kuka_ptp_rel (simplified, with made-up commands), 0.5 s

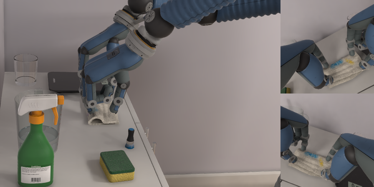R joints 63 39 123 89 -125 -67 50, 823 -208 50, -4 30 -95, 100 -3 -5, 22, tips 26 42 198, 28 108 199, 11 71 119, -18 64 106. L joints 116 -6 34 72 -76 -29 77, 832 -68 51, -6 -12 -99, -100 3 5, 21, tips 26 -42 198, 28 -109 200, 11 -68 118, -19 -65 106. Torso joints 198. Camera 1049 1180 652, -23 -89 -40, -97 21 10

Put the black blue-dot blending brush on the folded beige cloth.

R: PTP_REL {A1 5.18, A2 6.45, A3 -0.47, A4 5.14, A5 6.77, A6 -3.38, A7 0.04}
R: GRIP(20.4)
R: SET_index({index_x -0.3, index_y -1.0, index_z 0.7})
L: PTP_REL {A1 7.31, A2 7.73, A3 0.29, A4 10.30, A5 -1.23, A6 1.38, A7 -7.80}
L: GRIP(20.2)
L: SET_index({index_x -0.1, index_y 1.1, index_z -0.3})
L: SET_middle({middle_x 0.1, middle_y -1.4, middle_z 0.6})
SET_torso({t1 0.9})
